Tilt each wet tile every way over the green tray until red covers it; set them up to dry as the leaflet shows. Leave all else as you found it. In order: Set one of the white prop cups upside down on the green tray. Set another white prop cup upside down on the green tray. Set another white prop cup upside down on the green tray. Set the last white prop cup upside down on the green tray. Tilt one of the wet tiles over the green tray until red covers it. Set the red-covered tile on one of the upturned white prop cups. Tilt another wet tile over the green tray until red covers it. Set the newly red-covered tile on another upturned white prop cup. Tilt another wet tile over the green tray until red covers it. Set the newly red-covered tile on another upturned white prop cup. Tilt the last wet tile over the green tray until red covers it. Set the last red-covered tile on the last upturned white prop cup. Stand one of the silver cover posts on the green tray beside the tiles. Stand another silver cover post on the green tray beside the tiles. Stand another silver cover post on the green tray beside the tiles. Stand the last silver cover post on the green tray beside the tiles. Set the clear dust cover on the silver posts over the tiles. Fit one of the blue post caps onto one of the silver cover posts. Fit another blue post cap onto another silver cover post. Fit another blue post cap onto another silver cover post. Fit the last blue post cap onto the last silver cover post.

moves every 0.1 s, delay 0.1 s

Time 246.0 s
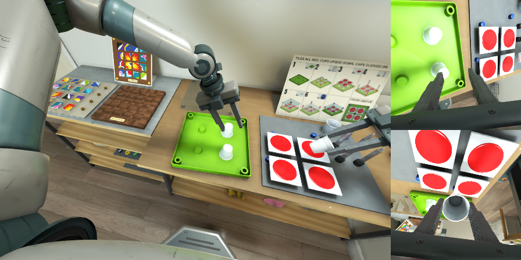C550 R605607324429569513482500402054e663555230 L533606344549587490585450484056e424513345

R425461533507501541500 L499442515494500465500
R426460532507501541500 L497442515494500465500
R427460532507501541500e489534540 L497443515494500466500e450569491
R429460531508501542500e484542545 L497447514495499468500
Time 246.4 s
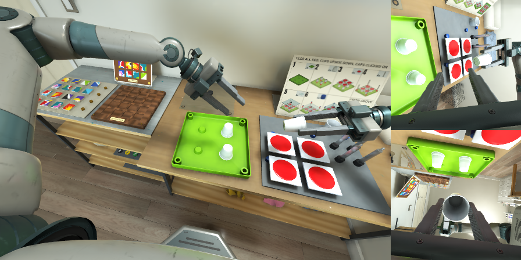C550 R579593335405527517482500402054e662562240 L533586349579559485558419489056e399532343

R432462530507501540500 L504465510496499476500
R438466528506501538500 L512485504497500484500
R452480522505501530500 L521500498
R467493515504501522500 L526507495
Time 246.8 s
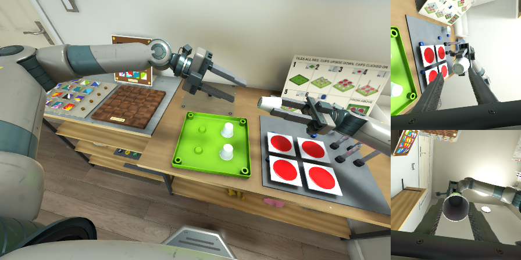C550 R557581346404480517482500402054e656577255 L535575352592536483535407494056e390549341

R482500508502501513500 L527509493
R491501502501501506500 L527510493
L524508494
L520506495
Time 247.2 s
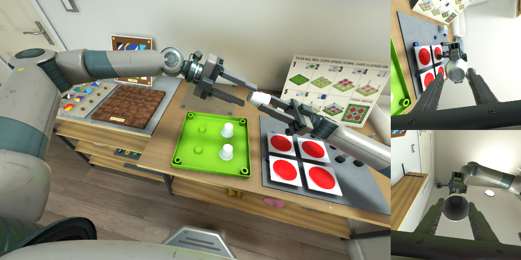C550 R551580349408465518481500402054e649589261 L544579350592534482534406494056e397552345

L512504497
hold
hold
hold
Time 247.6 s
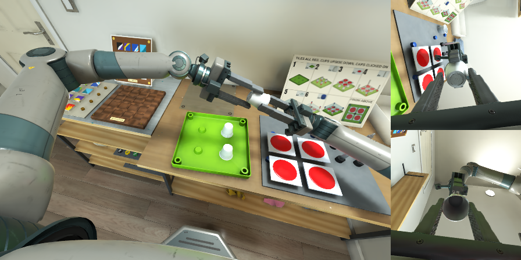C550 R551580349408465518481500402054e649589261 L548580349592534482534406494056e402552347

L499499498500500500497
hold
L499499499500500500497
L499499499
L499499499500500500497
